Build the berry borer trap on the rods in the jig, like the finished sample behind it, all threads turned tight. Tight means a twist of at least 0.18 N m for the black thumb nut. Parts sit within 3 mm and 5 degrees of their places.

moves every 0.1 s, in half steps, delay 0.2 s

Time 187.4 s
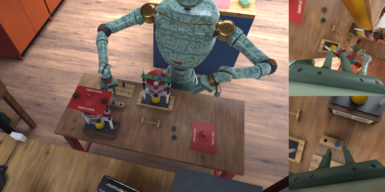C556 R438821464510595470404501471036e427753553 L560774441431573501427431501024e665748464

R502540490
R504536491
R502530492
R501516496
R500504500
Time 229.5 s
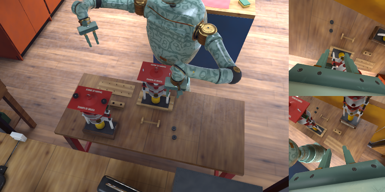C556 R418746509528585454414500449037e412730600 L532772429492600498401492511048e606735437

L512600474501480496500
L511602478501480496500
L511604478501480496500
L509602480500482498500
L509602480500484498500
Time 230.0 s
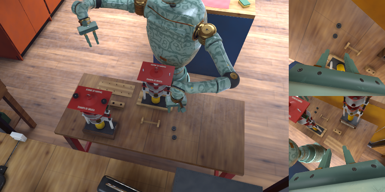C556 R418746509528585454414500449037e412730600 L535799422497600499401497489048e608747439

L509598481500486498500
L505580487500488498500
L504558491500492498500
L501530496498496500500
L500508500
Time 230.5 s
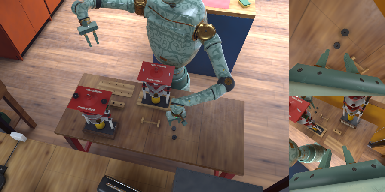C556 R418746508528585454414500449037e412730600 L537826417500600501403500474048e605758442

hold
L500498500
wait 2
L500498500
L498498500
hold
L500498500
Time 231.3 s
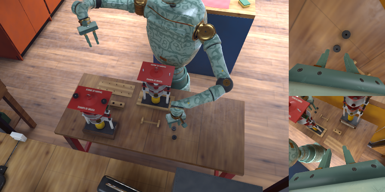C556 R418746509528585454414500449037e412730600 L538830416500600500404500473048e604760442

hold
hold
L502508500500508500500
L502520500500518500500
L501532502500522500500
L502538500500522500500
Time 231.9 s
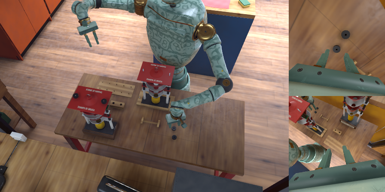C556 R418746509528585454414500449037e412730600 L538831416500600500403500477048e604760442

L500540500500514500500
L500534500500506500500
L500520502
L502506500
L502500500
